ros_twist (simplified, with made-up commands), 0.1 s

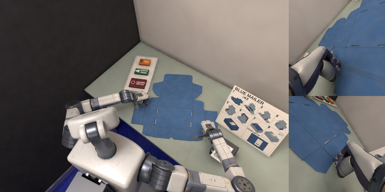R 522 -293 14, 9 5 -99, 85 52 11, 0, tips 21 44 81, 17 48 124, 6 44 74, -10 40 66, -22 39 60. L 578 141 13, 9 -5 -99, -85 52 -11, 0, tips 21 -44 80, 17 -48 125, 6 -43 75, -10 -40 66, -22 -39 60. Base. Camera -153 -382 1352, 48 34 -81, 43 -89 -12

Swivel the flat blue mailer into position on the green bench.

right_twist: {linear: {x: 0.000, y: 0.000, z: 0.000}, angular: {x: 0.00, y: 0.00, z: 0.00}}
right_gripper: {position: 0.000}
right_thumb: {thumb_x: 0.000, thumb_y: 0.000, thumb_z: 0.000}
right_index: {index_x: 0.000, index_y: 0.000, index_z: 0.000}
right_middle: {middle_x: 0.000, middle_y: 0.000, middle_z: 0.000}
right_ring: {ring_x: 0.000, ring_y: 0.000, ring_z: 0.000}
right_little: {little_x: 0.000, little_y: 0.000, little_z: 0.000}
left_twist: {linear: {x: 0.008, y: 0.001, z: 0.001}, angular: {x: 0.00, y: 0.00, z: 0.00}}
left_gripper: {position: 0.000}
left_thumb: {thumb_x: 0.000, thumb_y: 0.000, thumb_z: 0.000}
left_index: {index_x: 0.000, index_y: 0.000, index_z: 0.000}
left_middle: {middle_x: 0.000, middle_y: 0.000, middle_z: 0.000}
left_ring: {ring_x: 0.000, ring_y: 0.000, ring_z: 0.000}
left_little: {little_x: 0.000, little_y: 0.000, little_z: 0.000}
cmd_vel: {linear: {x: 0.000, y: 0.000}, angular: {z: 0.00}}
